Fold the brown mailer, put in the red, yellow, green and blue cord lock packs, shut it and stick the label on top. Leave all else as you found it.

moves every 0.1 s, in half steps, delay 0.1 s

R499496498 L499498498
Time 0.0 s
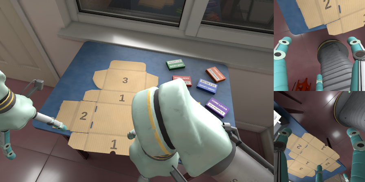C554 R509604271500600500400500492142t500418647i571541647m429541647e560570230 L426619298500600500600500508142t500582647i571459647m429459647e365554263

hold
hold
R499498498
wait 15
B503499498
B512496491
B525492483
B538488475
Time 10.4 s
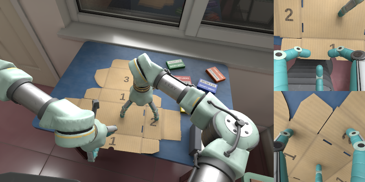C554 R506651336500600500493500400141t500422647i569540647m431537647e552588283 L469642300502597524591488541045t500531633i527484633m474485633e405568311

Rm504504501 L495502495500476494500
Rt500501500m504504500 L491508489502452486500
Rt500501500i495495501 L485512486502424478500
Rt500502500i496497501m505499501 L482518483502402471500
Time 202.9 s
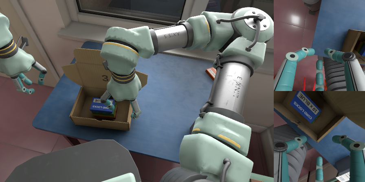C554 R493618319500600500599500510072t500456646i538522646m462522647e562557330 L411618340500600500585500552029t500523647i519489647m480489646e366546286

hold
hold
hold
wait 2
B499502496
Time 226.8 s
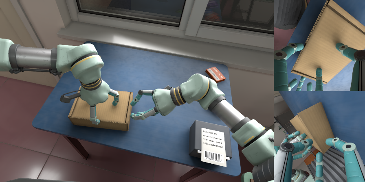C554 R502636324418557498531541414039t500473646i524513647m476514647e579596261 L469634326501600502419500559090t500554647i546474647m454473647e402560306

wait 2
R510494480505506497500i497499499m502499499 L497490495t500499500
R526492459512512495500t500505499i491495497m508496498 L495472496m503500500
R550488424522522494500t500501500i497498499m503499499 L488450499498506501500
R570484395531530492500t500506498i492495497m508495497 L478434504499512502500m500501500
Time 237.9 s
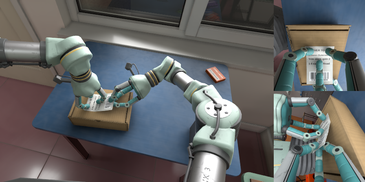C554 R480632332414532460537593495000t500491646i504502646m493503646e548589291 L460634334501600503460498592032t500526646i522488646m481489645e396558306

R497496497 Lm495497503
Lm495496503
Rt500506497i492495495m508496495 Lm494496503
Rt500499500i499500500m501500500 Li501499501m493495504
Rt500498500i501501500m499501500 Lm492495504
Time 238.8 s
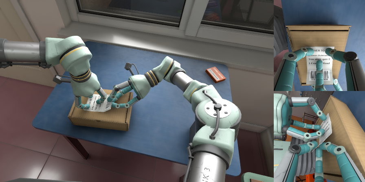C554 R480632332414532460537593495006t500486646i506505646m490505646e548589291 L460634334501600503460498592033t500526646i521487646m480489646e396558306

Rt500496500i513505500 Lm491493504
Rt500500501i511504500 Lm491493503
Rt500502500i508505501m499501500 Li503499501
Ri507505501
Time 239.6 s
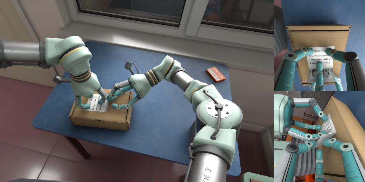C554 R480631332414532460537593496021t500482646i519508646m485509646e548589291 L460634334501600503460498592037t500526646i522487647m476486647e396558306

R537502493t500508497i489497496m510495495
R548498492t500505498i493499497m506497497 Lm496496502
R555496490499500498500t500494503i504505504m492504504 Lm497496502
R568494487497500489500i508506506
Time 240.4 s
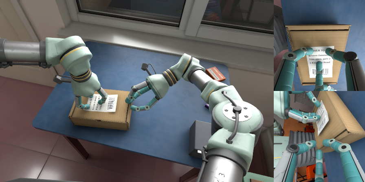C554 R501632329420544460551586494022t500482647i518510648m484509646e556584286 L461634334501600503460498592037t500526647i523487647m476486647e396558306

R529560493i498500499e483514508
R499562496i498498499 L503506497499500504500m499498501
R480552499i498498499 L514506495500500508500i501499500
R475532499 L527506493m500499501
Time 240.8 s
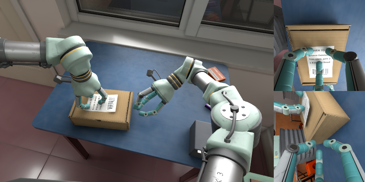C554 R504642329424550459558581492021t500482647i516510647m484509646e555586287 L461634334500600503460498592037t500526647i524488647m477486647e397558306

R482514499 L538506492
L544506489499500504500
Rt500499500 L548506490i499498500m494497502
Rt500498500 L548506490499500502500
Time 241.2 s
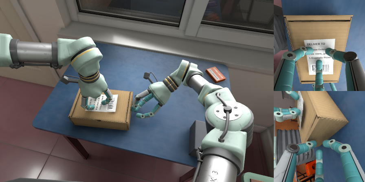C554 R502644329424550459558581492019t500483646i516509647m484509646e554588288 L466634333498600503460497592034t500526646i524487647m481488646e403558306

L548506490i498499500m492496502
L548506490
Rt500497501 L548506490m491496503
R496498499 L546506490m491496503
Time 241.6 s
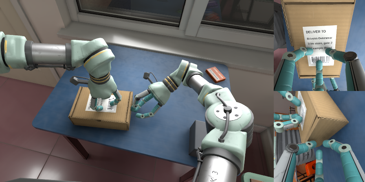C554 R502644329424550459558581492019t500483646i516509647m484509646e553588288 L474634332497600503460496591034t500526646i523487646m480488645e411559305

Rt500497502 L544506491m491495503
Rt500496502 L533506492
L521506493m492495503
Rt500496502
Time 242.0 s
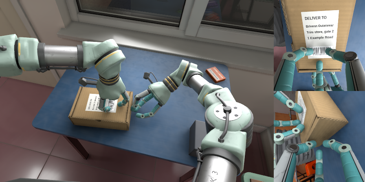C554 R502644329424550459558581492020t500483646i516509647m484509646e553588288 L480634331497600503460496591035t500526646i522487646m478488646e417560304

Li499500501
L501506496m491495504
Rt500495502
R497498497t500491502i503502500m497502500 L499502496t500504500i503498500m488492503
R507494496t500481501i511506499m489507500 L497486497t500513500i512493500m479487501
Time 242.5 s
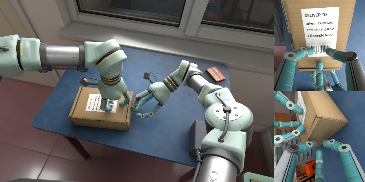C554 R502644329424550459558581492020t500483646i516509647m484509646e553588288 L481634331497600503460496592035t500526647i522487647m478488647e419560304

R522486494t500471500i516509499m484510500 L486468498t500518500i521488499m470482500
R536470491t500470500i514508500 L454450502i515491499m471482498
R546454490t500480498 L418436505i507496499m490494498
R538430490501500498500t500499499 L386434508m506504499
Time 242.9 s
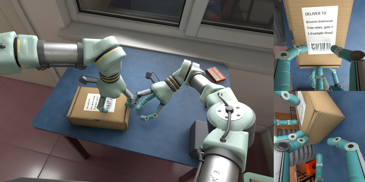C554 R505643329424550459558581492057t500457647i529517646m471517647e555587287 L480631331497600503460496592078t500542647i538478647m453472647e417557304

R527410493t500509500 L371434510t500501500m511507500
R518396495t500511501 L364438511
R514394495t500507501 L361442508m505503500
R512404495 L361446502
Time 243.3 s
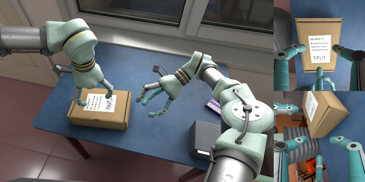C554 R511631328424551459558581492061t500459646i532519647m468519646e559580285 L461621333497600503460496592076t500545647i539477646m459476646e399549304

R508418494t500502500e501456496 L360454495
R504438495e495468503 L368462491
R504454495e493474504 L383470489
R501472496e493488504 L408478489
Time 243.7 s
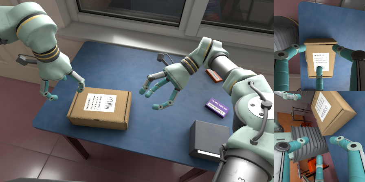C554 R513617328424551459559581492059t500462647i532519647m468519646e561572283 L439613333497600503460496592074t500545647i539477646m461477646e379544299

L434484490
L462490494
hold
hold
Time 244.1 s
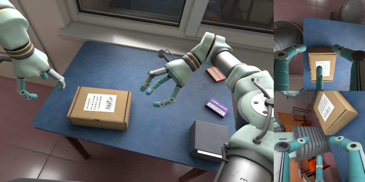C554 R513614328424551459559581492059t500462646i532519647m468519646e561570283 L427611332497600503460496592074t500545647i539477646m461477646e368542295

hold
hold
hold
hold
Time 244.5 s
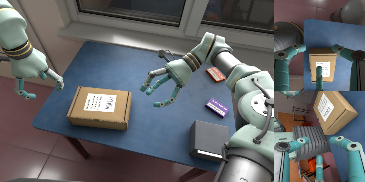C554 R513614328424551459558581492059t500462646i532519647m468519646e561570283 L426611332497600503460496592074t500545647i539477646m461477646e367542295

hold
hold
hold
hold
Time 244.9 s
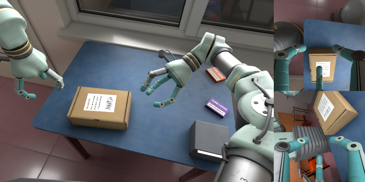C554 R513614328424551459558581492059t500462646i532519647m468519646e561570283 L426611332497600503460496592074t500545647i539477646m461477646e367542295

done
